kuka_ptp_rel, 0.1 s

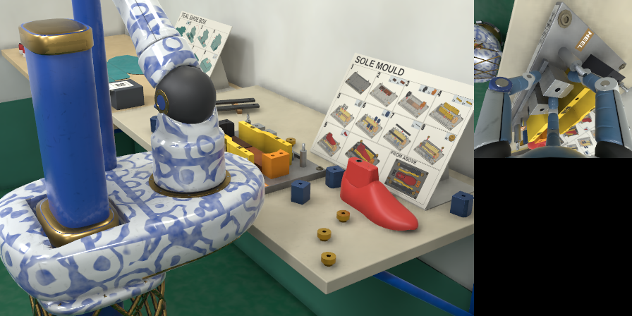R joints -97 46 -33 111 6 21 69, 294 407 879, 37 0 -93, 93 0 37, 49, tips 0 -30 146, 29 18 146, -28 17 146. Torso joints 592. Base. Camera -401 -962 1487, 47 79 -40, 86 -51 -1

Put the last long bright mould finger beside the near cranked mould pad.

GRIP(53.8)
